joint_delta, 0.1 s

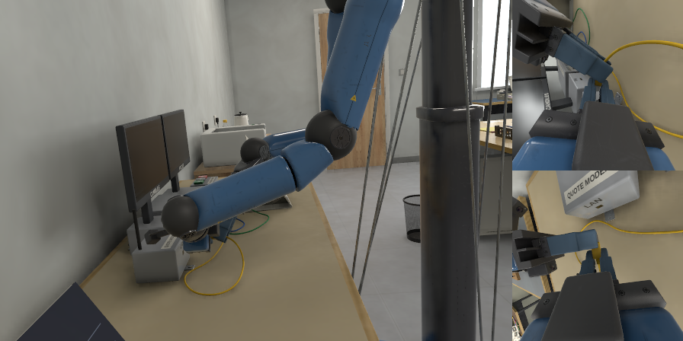R joints -40 3 87 5 -52 45, 456 127 77, 42 45 -79, 0 -87 -50, 14. L joints 15 15 61 57 -95 160, 491 133 79, 0 -86 -50, 0 50 -86, 12. Torso joints 746. Base. Camera 309 1036 411, 5 -98 -20, -100 -4 -9

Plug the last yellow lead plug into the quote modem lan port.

R500500500499499501486 L500500500500500500514 B500500500
